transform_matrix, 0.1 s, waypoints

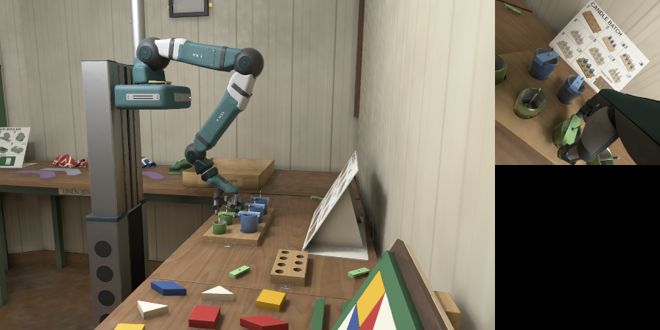R 318 -27 63, -1 -1 -100, 99 -15 -1, 38, tips 15 8 124, 15 78 125, 6 45 63. Base. Camera 534 -1296 456, -11 98 -17, 99 11 0
matrix: 0.148 0.989 -0.007 0.318 0.989 -0.148 -0.007 -0.027 -0.008 -0.006 -1.000 0.063; gripper: 0.038; thumb: 0.015 0.008 0.124; index: 0.015 0.078 0.125; middle: 0.006 0.045 0.063
base: 0.000 0.000 0.000

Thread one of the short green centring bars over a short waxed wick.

matrix: 0.154 0.988 -0.008 0.318 0.988 -0.154 -0.009 -0.027 -0.010 -0.007 -1.000 0.063; gripper: 0.044; thumb: 0.015 0.003 0.124; index: 0.015 0.083 0.125
base: -0.001 0.000 0.000
